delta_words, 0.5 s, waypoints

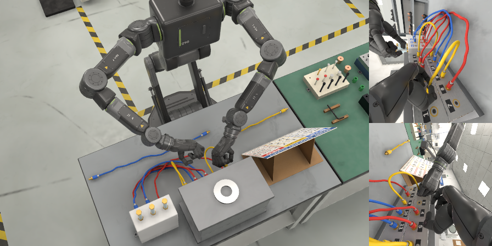R 40 1545 679, 46 68 -57, 88 -26 41, 12, tips 17 28 106, 18 66 108, 6 44 74, -10 40 66, -22 39 60. L 163 1615 685, 29 71 -64, 91 0 41, 0, tips 20 -36 104, 19 -53 106, 7 -44 67, -10 -40 60, -21 -40 55. Base. Camera 1745, -1 87 49, 100 1 0

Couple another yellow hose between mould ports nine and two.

R right 1 down 1 near 2 tipaway 0 open 1t500500500i500500500m500500500r500500500l500500499 L right 2 down 1 away 4 tipaway 0 open 1t499490497i502510496m500499495r500499497l500499497 B501500500
